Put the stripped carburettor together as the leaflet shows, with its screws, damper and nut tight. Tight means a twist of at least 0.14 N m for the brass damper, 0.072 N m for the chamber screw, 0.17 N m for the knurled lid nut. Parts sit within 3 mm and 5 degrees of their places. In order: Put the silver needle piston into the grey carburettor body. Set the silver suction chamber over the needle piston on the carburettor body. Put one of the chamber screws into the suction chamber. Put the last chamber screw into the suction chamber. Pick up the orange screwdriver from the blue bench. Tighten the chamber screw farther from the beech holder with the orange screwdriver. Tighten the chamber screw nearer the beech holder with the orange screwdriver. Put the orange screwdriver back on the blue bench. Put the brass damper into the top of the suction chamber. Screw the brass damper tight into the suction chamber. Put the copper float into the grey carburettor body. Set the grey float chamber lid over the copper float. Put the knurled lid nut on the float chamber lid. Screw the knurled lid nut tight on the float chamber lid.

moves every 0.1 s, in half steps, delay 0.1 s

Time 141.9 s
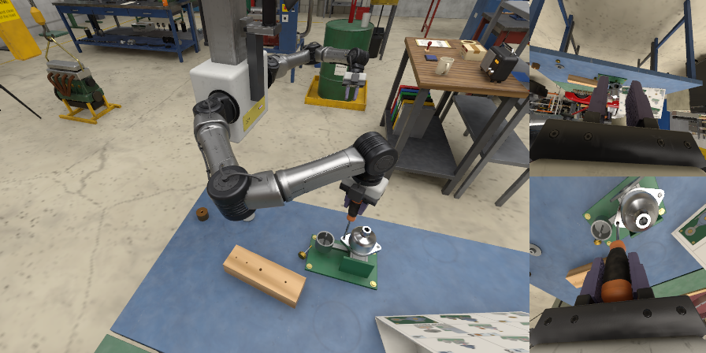C544 R560634355500600500569500428029e481608346 L599637517485582444597500474026e565616612

R500508500498606501500
R498508501500606500500
R498508501500602500500
R498508501500566500500
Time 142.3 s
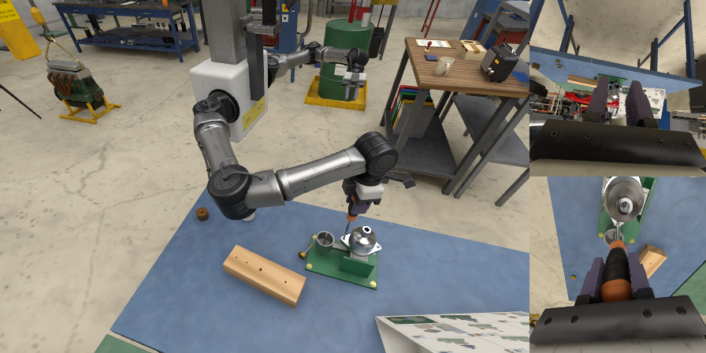C544 R560634355500600500499500400029e481607346 L599637517485582444597500474026e565615612

R500508500498526501500
hold
hold
R498496501500498500500
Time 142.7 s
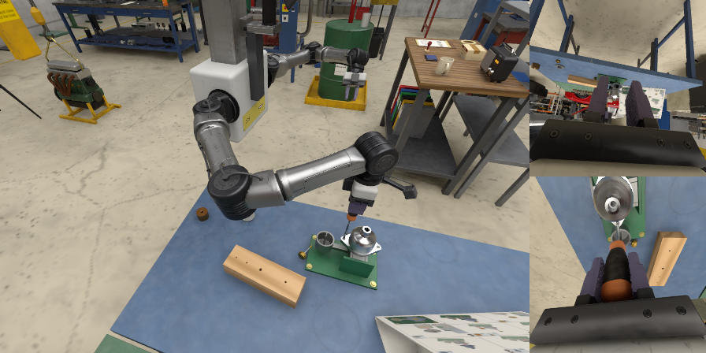C544 R560634355500600500471500404029e481608346 L599637517485582444597500474026e565615612

R499482503500496500500
R503466514502496499500
R509460532508498498500e512472505
R517478566514500497500e510474506
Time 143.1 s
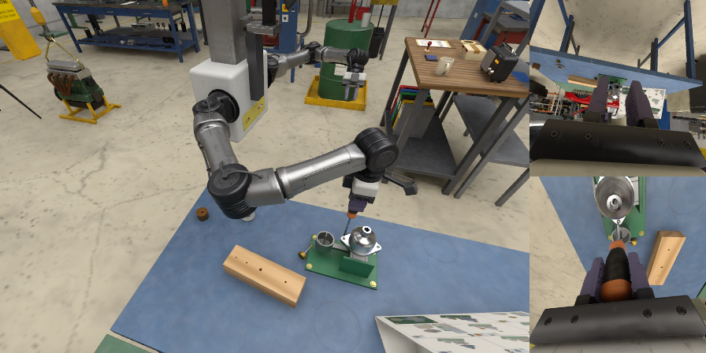C544 R560630357500600500473500404029e482606347 L599637517485582444597500474026e565615612

R522500596520500495500e523494508
R527512611524500493500e528512509
R530512614526500492500e532514512
R529514615526500492500
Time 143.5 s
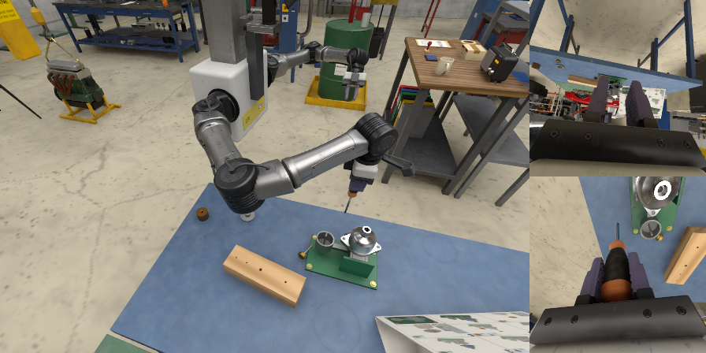C544 R565629374504599513473514405029e486604348 L599637517485582444597500474026e565615612

R529510615526498492500
R529510615526498492500
R528512613524500493500
R528512613524500493500
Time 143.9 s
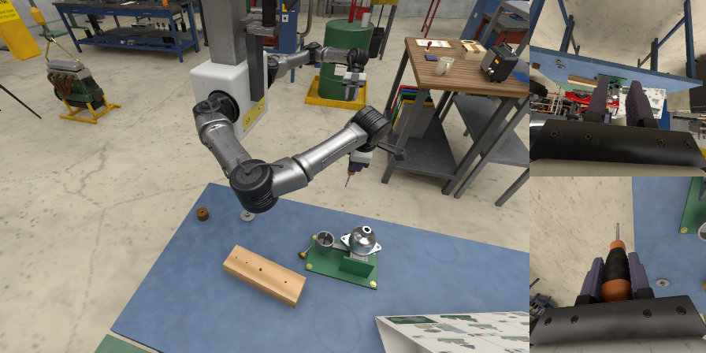C544 R570631399509595531475532409029e494608352 L599637517485582444597500474026e565616612

R528512613526500492500
R529512612526500492500
R530510614526500492500
R529510615526500492500
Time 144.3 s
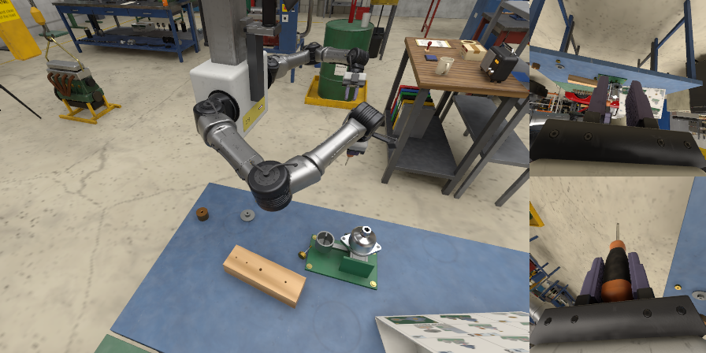C544 R576634423513587547477549416029e504614357 L599637517485582444597500474026e565616612

R528510613526500492500
R528510613526500492500
R529510612526500492500e547530547
R529510612526500492500
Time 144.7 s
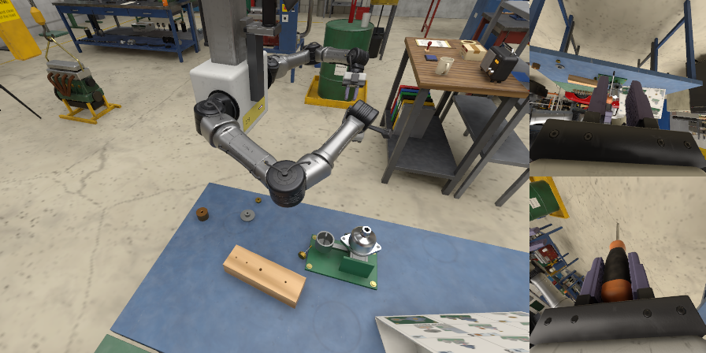C544 R582636447517577562480564426029e515621366 L599637517485582444597500474026e565616612

R529510612526500492500
R528510613526500492500
R528508610523500492500
R527510609523500492500
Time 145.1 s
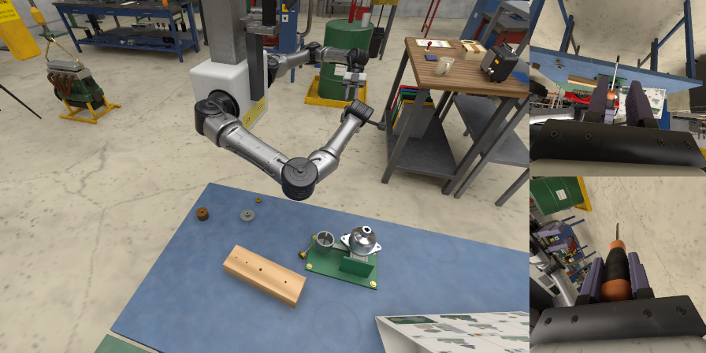C544 R588638471520563575483577439029e525628378 L599637517485582444597500474026e565616612

R528506601523500492500
R521494578518502495500
R514482552510502497500
R509484525
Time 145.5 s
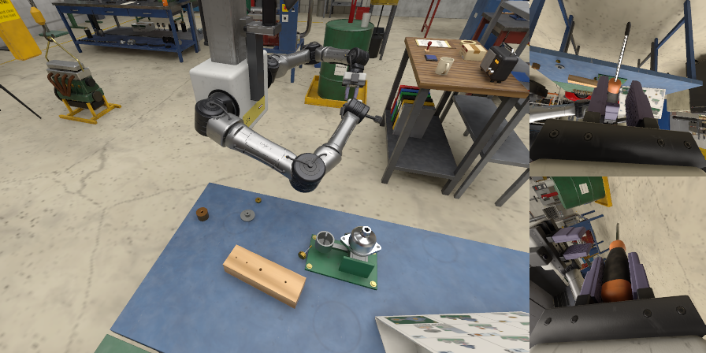C544 R593639492522551583487586451029e532634391 L599637517485582444597500474026e565616612

hold
hold
hold
hold
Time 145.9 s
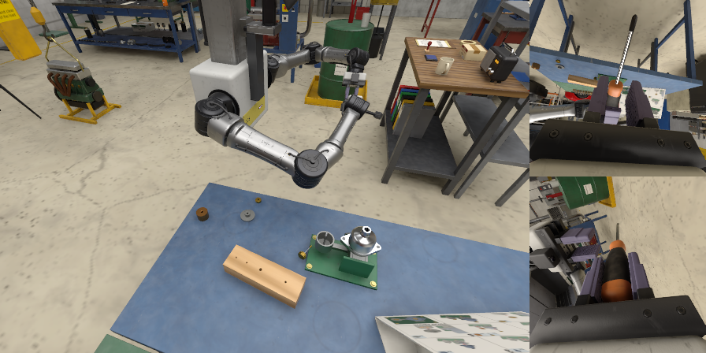C544 R594637495523549584487587452029e534633394 L599637517485582444597500474026e565616612

hold
B500500497
B500500490
B500500481
B500500473
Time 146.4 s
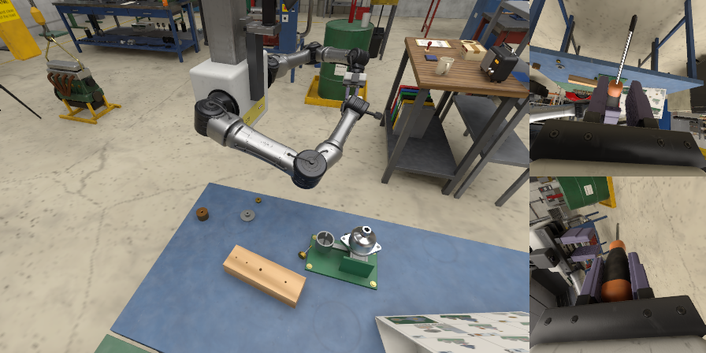C544 R594637494524549584487587452029e533634393 L599637516484582444596500473026e567616611

B500500466
B500500459
B500500453
B500500446
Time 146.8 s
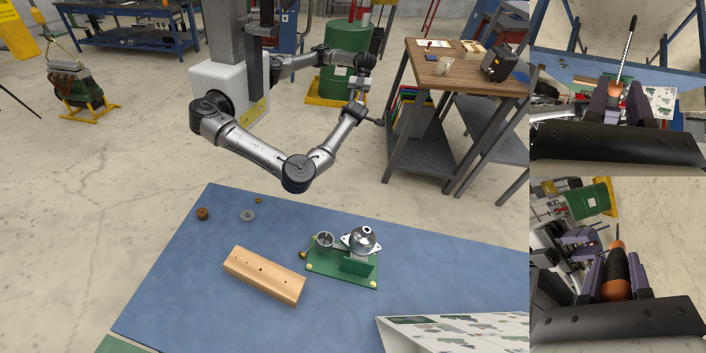C544 R593637481532549581482587454029e523634387 L601637503479582446593500464026e578616601

B500500440
B500500435
B500500430
B500500426
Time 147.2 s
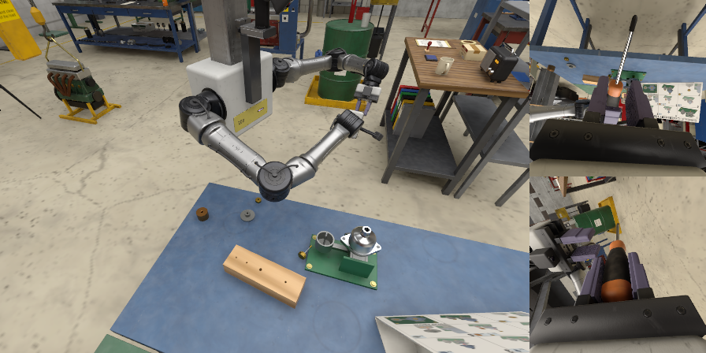C544 R589637460546549574475587458029e503634379 L600637480470582451586500448026e595616580

B500500422
B500500419
B500500417
B500500415
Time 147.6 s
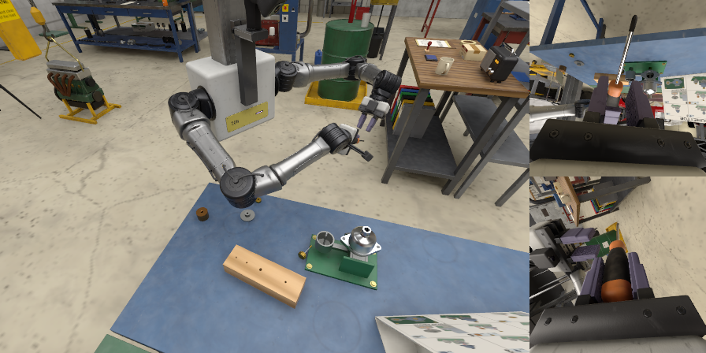C544 R578637433561549562466587465029e476634375 L594637450459582459572500430026e611616549

B500500414
B500500415
B500500416
B500500417
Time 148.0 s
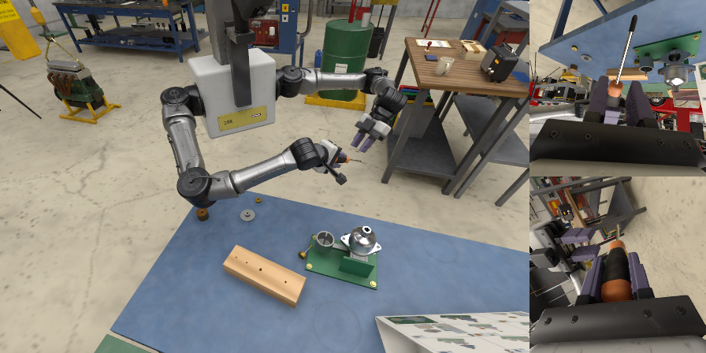C544 R560637407575549544458587474029e446634376 L579637420450582471552500414026e620616511

B500500419
B500500422
B500500425
B500500429
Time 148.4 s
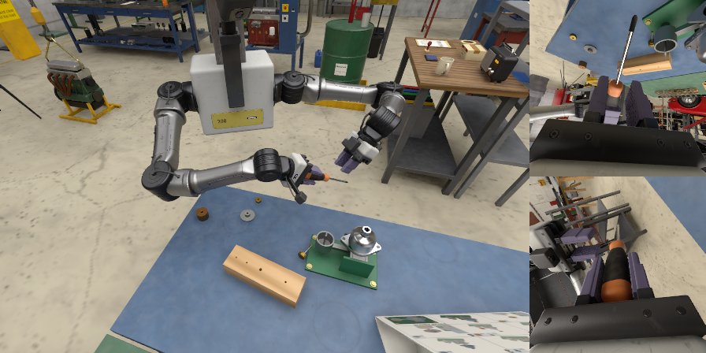C544 R536637388583549525453587485029e419634385 L558637396445582483530500404026e620616475

B500500434
B500500439
R501500502 B500500445
B500500451
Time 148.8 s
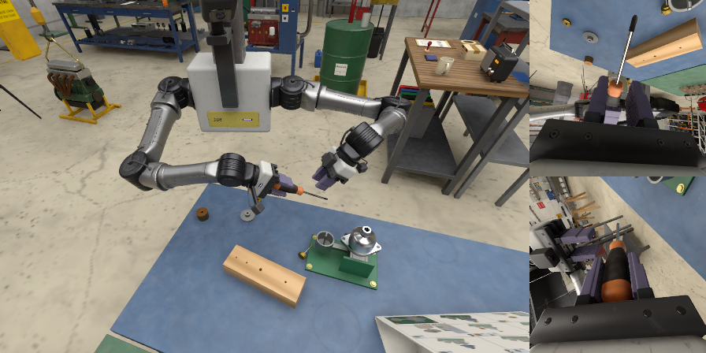C544 R514637377587549508451587495029e398634397 L537637380443582495510500401026e614616445

B500500458
B500500465
B500500473
B500500480
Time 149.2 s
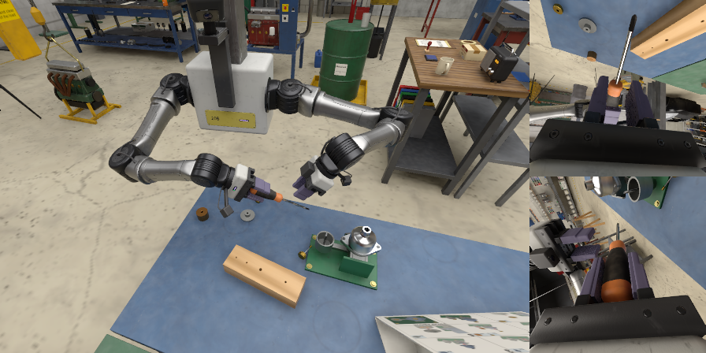C544 R499637372587549497451587501029e386634407 L521637372442582502497500400026e606616426

B500500488
hold
hold
L500502500
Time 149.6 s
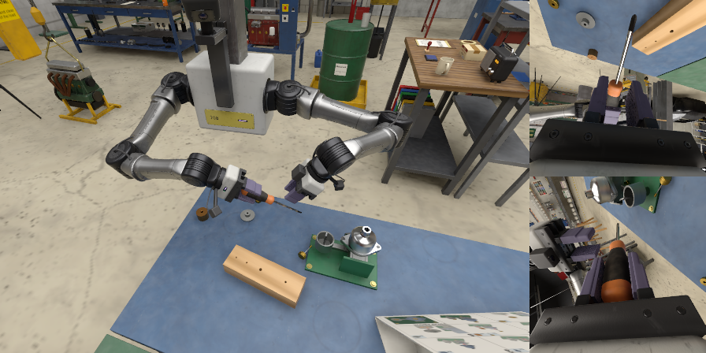C544 R494637371587549493451587503029e383634411 L516637370442582504493500400026e603616421

L490516499
L478532498499502498500
L474536499
L477534499
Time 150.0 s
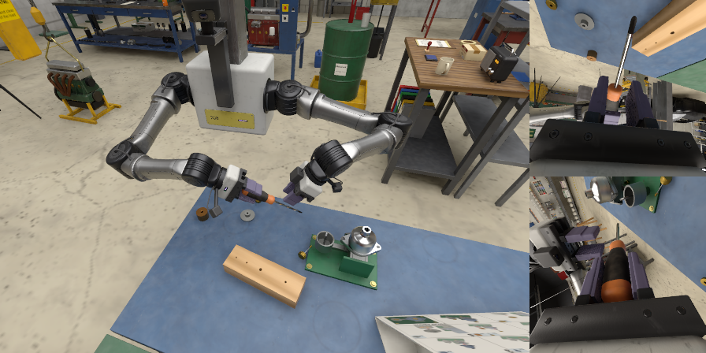C544 R494637371587549493451587503029e383634410 L515640370443582504493500400026e602617420

L479530500
L480528502
L487518501
hold
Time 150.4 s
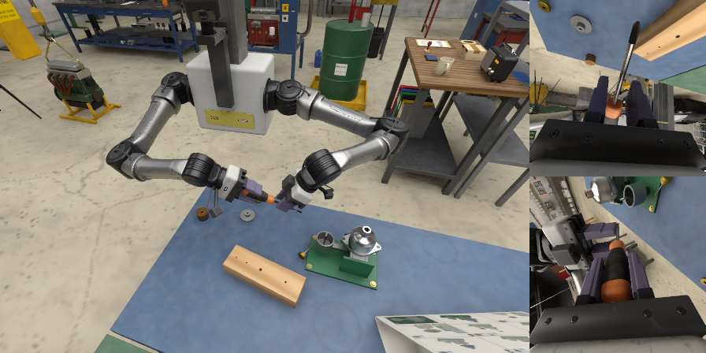C544 R494637371587549493451587503029e383634410 L510647370443582504492500400026e600620417

hold
L502500499500500500474
L500500500
hold
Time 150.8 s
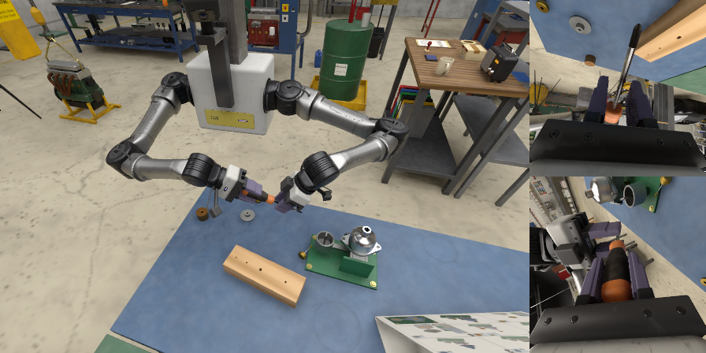C544 R494637371587549493451587503029e383634410 L509648370443582504492500400026e600620417

hold
hold
hold
hold
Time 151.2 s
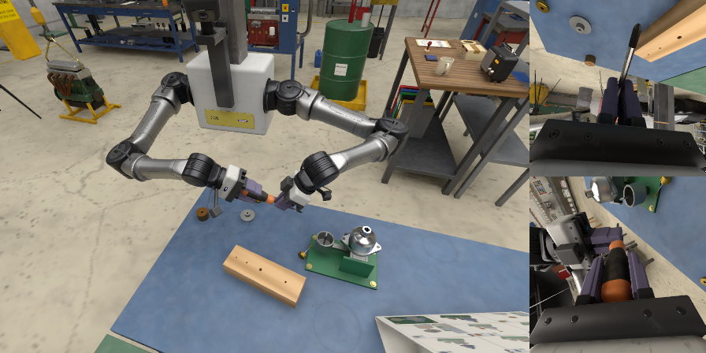C544 R494637371587549494451587503029e383634410 L509648370443582504492500400005e600620417

hold
hold
hold
R500500500500500500523
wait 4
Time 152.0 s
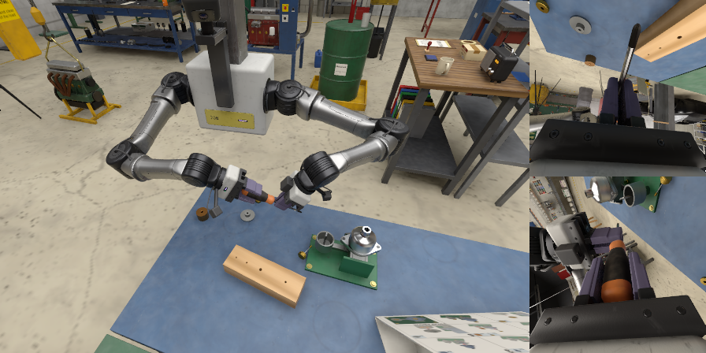C544 R494637371587549494451587503035e383634410 L509648370443582504492500400005e600620417

hold
hold
hold
R489494501
R471484502
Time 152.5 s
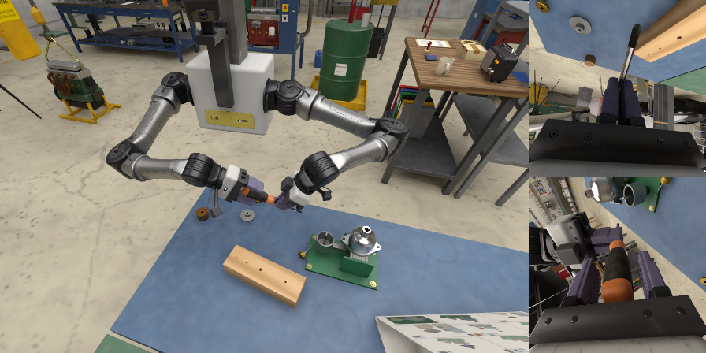C544 R494637371587549494451587503052e383634410 L509648370443582504492500400005e600620417

R454474503
R442468503
R442466503
R449470504
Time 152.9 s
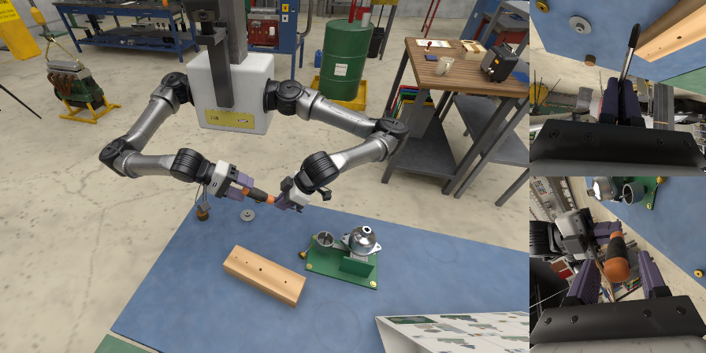C544 R485632372587549494451587503052e376632412 L509648370443582504492500400005e600620417

R465480504
R485492502
hold
hold
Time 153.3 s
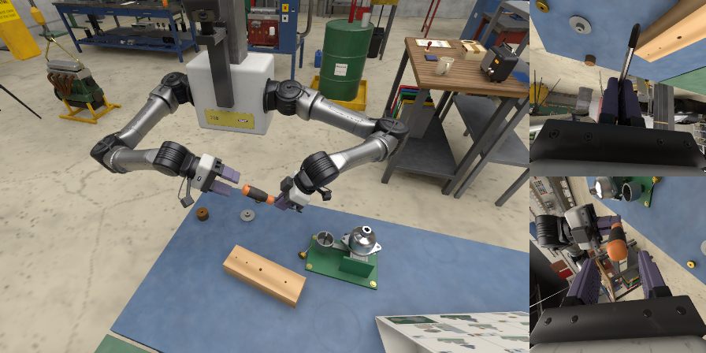C544 R477628372587549494451587503052e370630415 L509648370443582504492500400005e600620417

hold
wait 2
R498500501
hold
hold
